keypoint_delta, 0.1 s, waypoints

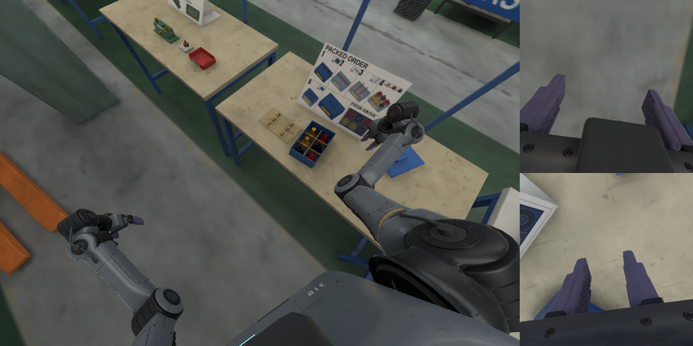R 496 696 416, 0 100 0, 26 0 -97, 40. L -547 753 47, 0 100 0, 86 0 51, 94. Base. Camera 804, 0 93 36, 100 0 0

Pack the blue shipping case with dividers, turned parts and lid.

R575500493502500501501500500 L500501500 B500500500
